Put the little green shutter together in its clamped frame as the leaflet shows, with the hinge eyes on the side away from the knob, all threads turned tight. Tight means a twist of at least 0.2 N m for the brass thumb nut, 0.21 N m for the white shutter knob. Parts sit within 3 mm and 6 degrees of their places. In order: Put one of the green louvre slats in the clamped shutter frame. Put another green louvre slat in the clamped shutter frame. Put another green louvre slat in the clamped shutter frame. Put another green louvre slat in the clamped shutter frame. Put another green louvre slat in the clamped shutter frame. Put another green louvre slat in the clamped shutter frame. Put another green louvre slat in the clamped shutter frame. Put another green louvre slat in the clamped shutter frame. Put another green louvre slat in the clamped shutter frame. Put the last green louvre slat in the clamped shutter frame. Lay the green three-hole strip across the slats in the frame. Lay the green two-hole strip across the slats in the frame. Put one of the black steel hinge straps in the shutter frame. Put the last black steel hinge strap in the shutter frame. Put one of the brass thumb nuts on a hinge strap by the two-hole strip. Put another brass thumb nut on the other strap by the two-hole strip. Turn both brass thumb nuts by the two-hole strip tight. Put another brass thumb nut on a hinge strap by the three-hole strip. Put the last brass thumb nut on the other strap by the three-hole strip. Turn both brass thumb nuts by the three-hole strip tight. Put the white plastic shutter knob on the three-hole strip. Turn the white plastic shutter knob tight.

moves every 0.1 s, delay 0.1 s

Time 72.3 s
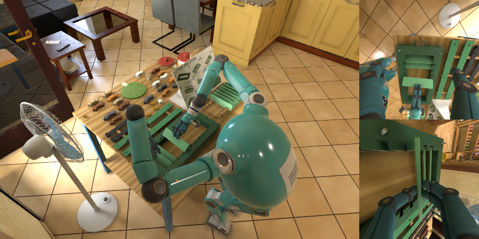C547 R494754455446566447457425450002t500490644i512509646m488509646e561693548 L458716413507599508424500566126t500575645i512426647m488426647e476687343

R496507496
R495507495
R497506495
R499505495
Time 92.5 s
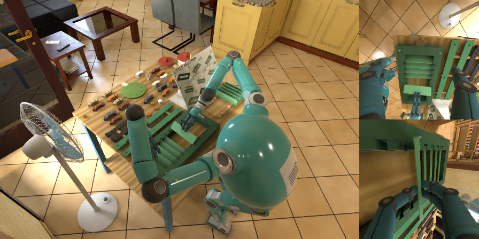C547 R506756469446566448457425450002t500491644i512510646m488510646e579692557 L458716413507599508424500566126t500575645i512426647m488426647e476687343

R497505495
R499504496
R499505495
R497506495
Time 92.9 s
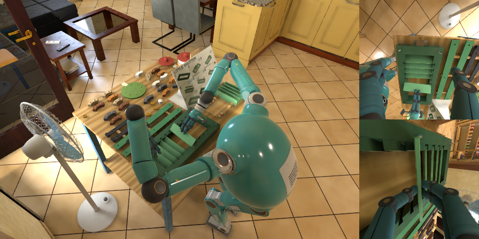C547 R505758467446566448457425450002t500491644i512510646m488510646e576695556 L458716413507599508424500566126t500575645i512426647m488426647e476687343

R495508495499499499500
R493509495498497498500
R491511494498497498500
R491513492499498498500
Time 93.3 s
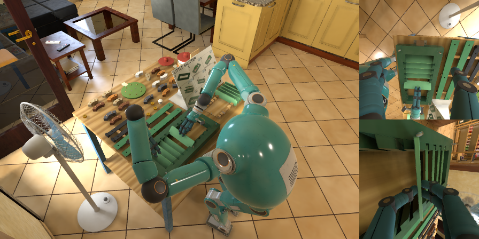C547 R502761465448566446457425450002t500491644i512510646m488510646e572697555 L458716413507599508424500566126t500575645i512426647m488426647e476687343

R491513491
R491512491
R493510493500500500500e488509496
R496507495e493504498
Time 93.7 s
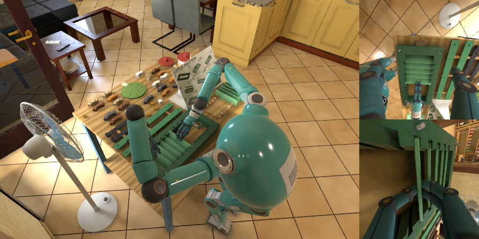C547 R498767461450566444456425450002t500491644i512510646m488510646e565701553 L458716413507599508424500566126t500575645i512426647m488426647e476687343

hold
R500501499
R500500500
hold
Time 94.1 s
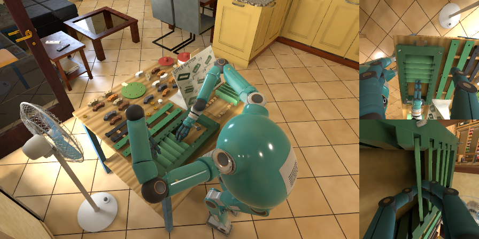C547 R498768460450566444456425450002t500491644i512510646m488510646e563703552 L458716413507599508424500566126t500575645i512426647m488426647e476687343

hold
Rt500512494i500489495m500489495
Rt500499500i500499500m500499500
Rt500499500i500501500m500501500
R500500501t500498500i500503500m500503500
R503497503t500498500i500503500m500503500
R507491507
R512481514
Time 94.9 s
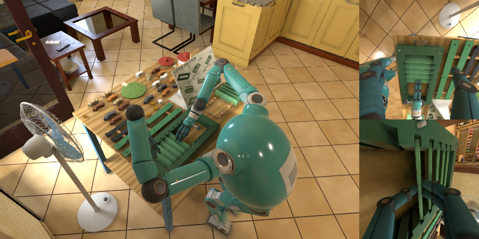C547 R499767461450566444456425450009t500487645i512513647m488513646e563702553 L458716413507599508424500566126t500575645i512426647m488426647e476687343

R518474520500500499500t500498500i500501500
R524475527503500497500t500498500i500501500m500501500
R527481532505500496500t500498500
R530489535507500494500i500501500
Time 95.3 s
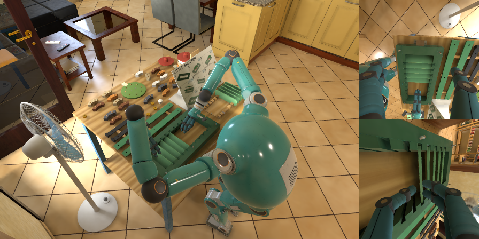C547 R507757471451569446454427448012t500485645i512514647m488514646e577689555 L458716413507599508424500566126t500575645i512426647m488426647e476687343

R534495538509499492500
R535498540510499491500e549499506
R536499540509499491500t500499501e549503504
R535499540509499491500
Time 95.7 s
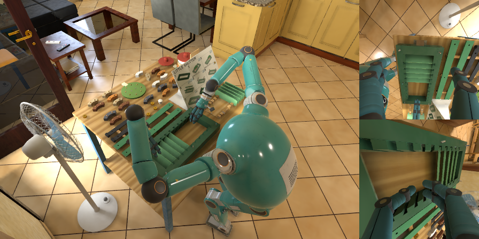C547 R522755488459580455448440440013t500485645i512515647m488515646e599685558 L458716413507599508424500566126t500575645i512426647m488426647e476687343

R535499540510500491500
R535498541511500491500
R535498541511500491500
R535499541510500491500
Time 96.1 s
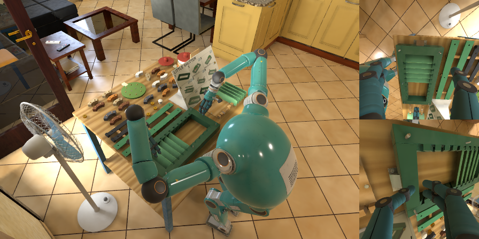C547 R538754505470589467441455433014t500484646i512515647m488515646e619689558 L458716413507599508424500566126t500575645i512426647m488426647e476687343

R535499541510500491500
R535499541510500490500
R535499541510500490500
R535499542511500491500
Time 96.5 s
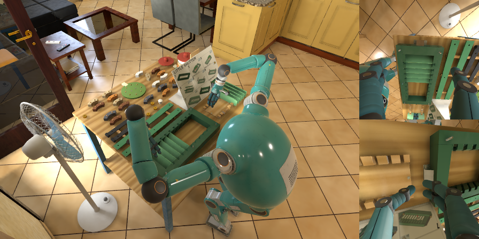C547 R553753522481596479437472428014t500484646i512515647m488515646e634696555 L458716413507599508424500566126t500575645i512426647m488426647e476687343

R535499542511500491500
R535499542510500490500
R534500541510500491500e518512491
R531504538508500493500
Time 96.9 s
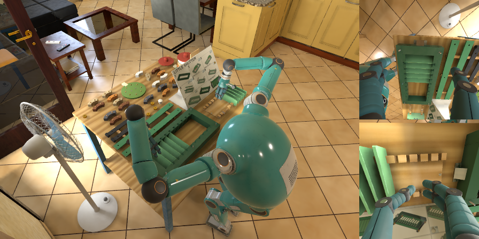C547 R569753540494600493435490425014t500484646i512515647m488515646e645701550 L458716413507599508424500566126t500575645i512426647m488426647e476687343

R527508533506500495500
R520510524
R512509514502500498500
R505505506
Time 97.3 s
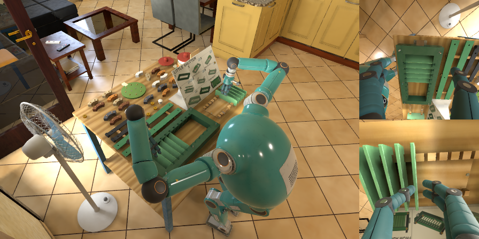C547 R579756552499600499435499424014t500484646i512515647m488515646e653705546 L458716413507599508424500566126t500575645i512426647m488426647e476687343

hold
R500500501
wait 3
R500503500
R500507500
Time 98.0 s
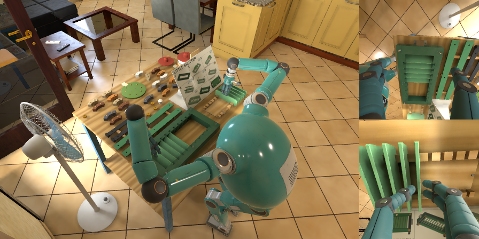C547 R580757553500600500435500424014t500484646i512515647m488515646e654705545 L458716413507599508424500566126t500575645i512426647m488426647e476687343

R500512500
R500514500
R500512500
R500508500t500505500i500496500m500496500
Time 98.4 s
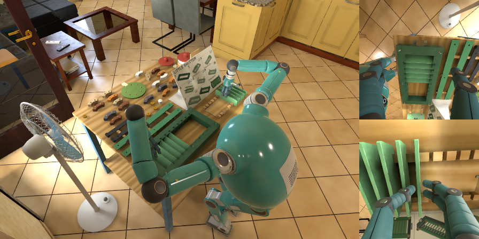C547 R580762553500600500435500424014t500484646i512515647m488515646e654705545 L458716413507599508424500566126t500575645i512426647m488426647e476687343

Rt500506500i500495500
Rt500506500i500495500m500495500
Rt500506500i500495500m500495500
Rt500502499i500499499m500499500
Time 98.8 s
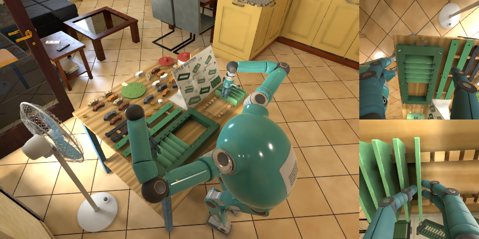C547 R580764553500600500435500424006t500488646i512512647m488511647e654705545 L458716413507599508424500566126t500575645i512426647m488426647e476687343

Rt500511494i500492496m500493496
Rt500521488i500484492m500485492
Rt500527484i500479490m500479490
Ri500479490m500480490
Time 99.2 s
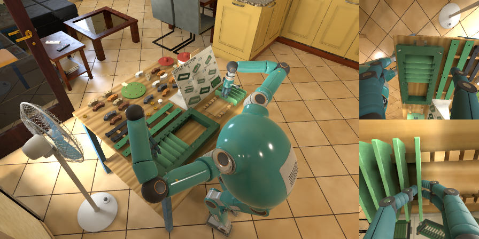C547 R580764553500600500435500424003t500491645i512510646m488510646e654705545 L458716413507599508424500566126t500575645i512426647m488426647e476687343

R500499500t500525485
R500494500
R500487500e500505501
R498475497
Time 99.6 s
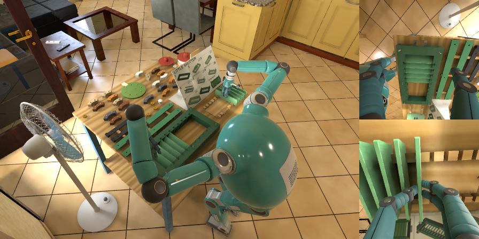C547 R580762553500600500435500424002t500491645i512510646m488510646e654705545 L458716413507599508424500566126t500575645i512426647m488426647e476687343

R494466493500500501500
R487468485498500502500
R480476477495501504500
R473488469492501507500
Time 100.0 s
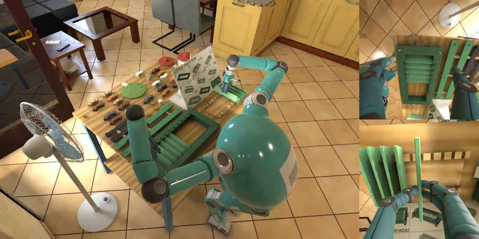C547 R576749548497600498435497424002t500491645i512510646m488510646e651704547 L458716413507599508424500566126t500575645i512426647m488426647e476687343

R469498463491500509500
R467502461490500509500
R467502461489500510500
R466502461489500511500
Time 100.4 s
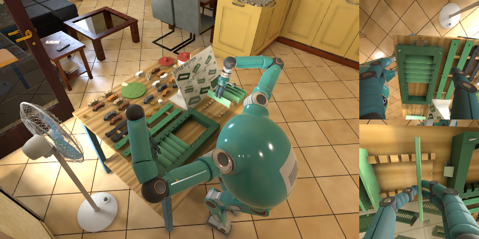C547 R562748532485598485436479426002t500491645i512510646m488510646e645700550 L458716413507599508424500566126t500575645i512426647m488426647e476687343

R466502461489500511500
R466503462489501510500
R466503461489501511500
R466503461489500511500
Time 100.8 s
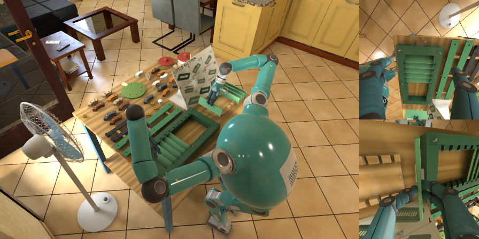C547 R547749515471591471440459432002t500491645i512510646m488510646e636696554 L458716413507599508424500566126t500575645i512426647m488426647e476687343

R468502463490500510500
R475502471492500508500
R482501480494500506500e485492503
R486501484495500505500e487488500
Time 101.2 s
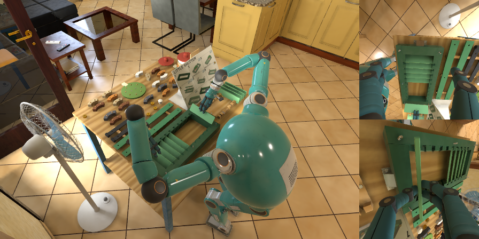C547 R534750501460582459446443438002t500491645i512510646m488510646e625693557 L458716413507599508424500566126t500575645i512426647m488426647e476687343

R486501484496500505500e485481497
R485502482496501505500e481476495
R479501476494501507500e469464489
R474502470492501508500e457461486
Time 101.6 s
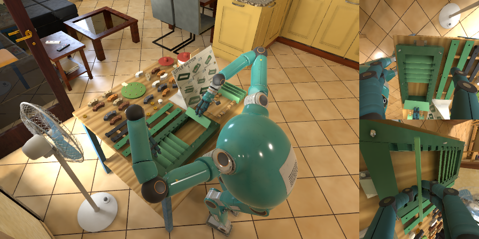C547 R527750493454576454450435443002t500491645i512510646m488510646e617685556 L458716413507599508424500566126t500575645i512426647m488426647e476687343

R477504475494501507500
R484505482496500504500
R489504486497500502500t500524486m500480490e474487491
R491505486497499501500e478500498
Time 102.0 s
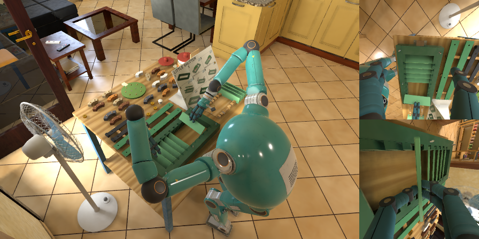C547 R518751483447568449455427448002t500491645i512510646m488510646e601672551 L458716413507599508424500566126t500575645i512426647m488426647e476687343

R491506487498499502500e484519510
R490506490499500502500e487526514
R491505493
R495503495
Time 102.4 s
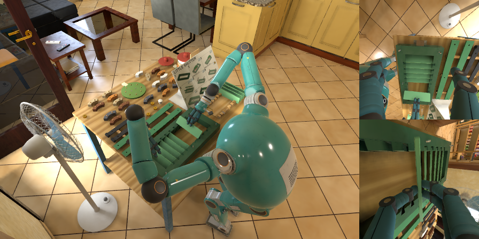C547 R514754478447566447457425450002t500491645i512510646m488510646e593676553 L458716413507599508424500566126t500575645i512426647m488426647e476687343

R498501498
hold
hold
hold
R499503498
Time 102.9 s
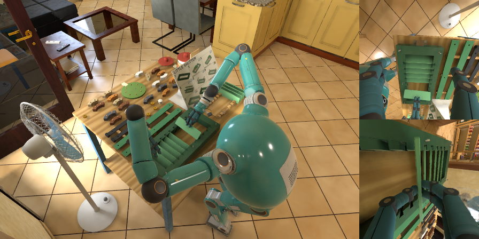C547 R513754477446566447457425450002t500491645i512510646m488510646e590679554 L458716413507599508424500566126t500575645i512426647m488426647e476687343

R497506497500501500500
R496507496
R496507495
R497505494
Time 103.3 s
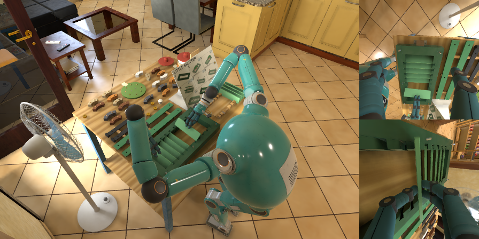C547 R512756476446566448457425450002t500491645i512510646m488510646e588683555 L458716413507599508424500566126t500575645i512426647m488426647e476687343

R498504495
R498504495
R497506495
R495507496499498499500
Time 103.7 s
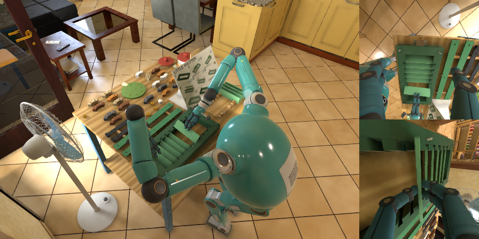C547 R511759474446566448457425450002t500491645i512510646m488510646e584686556 L458716413507599508424500566126t500575645i512426647m488426647e476687343

R493508496498497498500
R491510494498497498500
R490513492499498498500
R491513491499499499500
